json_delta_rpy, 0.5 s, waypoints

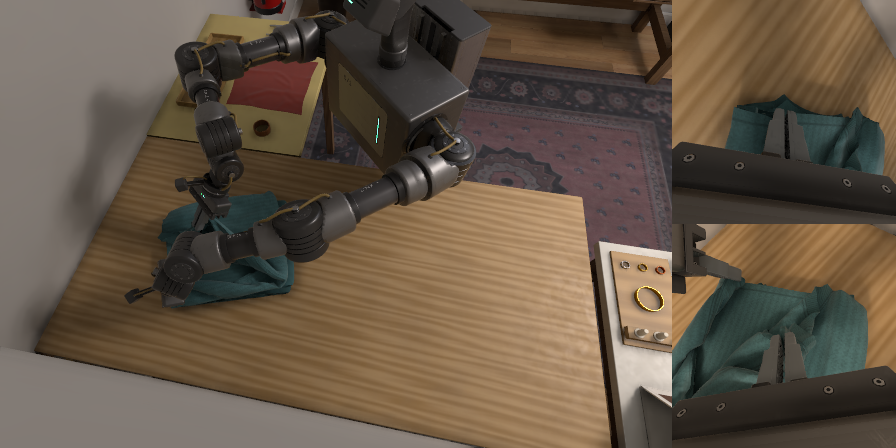R 640 -16 125, 65 6 -76, 13 -99 3, 5. L 782 76 79, 30 -44 -85, -36 -87 33, 2. Base. Camera 553 583 1016, -22 -40 -89, -85 53 -3

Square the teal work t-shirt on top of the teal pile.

{"right": {"position": {"x": -0.1, "y": -0.2, "z": 0.1}, "grip": 0.00}, "left": {"position": {"x": 2.7, "y": -13.6, "z": -6.9}, "rotation": {"roll": 7.0, "pitch": -3.9, "yaw": 0.1}, "grip": 0.00}, "base": {"forward": -0.2, "left": 0.0, "turn_left": 0.0}}
